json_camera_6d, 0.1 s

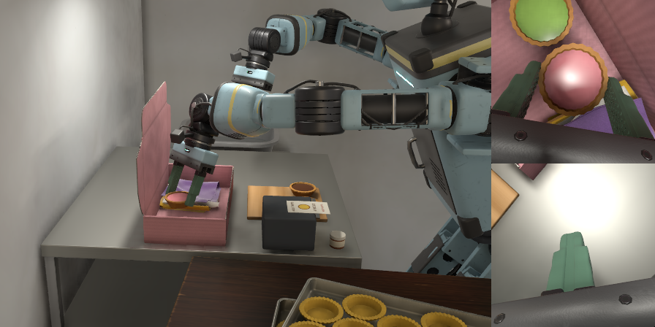R -6 -148 1566, -29 96 0, -80 -24 55, 0. L -151 75 1289, -32 94 5, -68 -27 68, 64. Base. Camera 580, 3 -94 -35
{"right": {"position": [-0.006, -0.148, 1.566], "rotation": [-0.524, -0.156, -0.837, -0.802, -0.240, 0.547], "gripper": 0.000}, "left": {"position": [-0.151, 0.075, 1.289], "rotation": [-0.656, -0.188, -0.731, -0.681, -0.268, 0.681], "gripper": 0.064}, "base": [0.000, 0.000, 0.000]}

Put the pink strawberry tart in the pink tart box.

{"right": {"position": [-0.006, -0.148, 1.566], "rotation": [-0.524, -0.156, -0.837, -0.802, -0.240, 0.547], "gripper": 0.000}, "left": {"position": [-0.153, 0.081, 1.290], "rotation": [-0.656, -0.189, -0.730, -0.681, -0.270, 0.681], "gripper": 0.064}, "base": [0.000, 0.000, 0.000]}
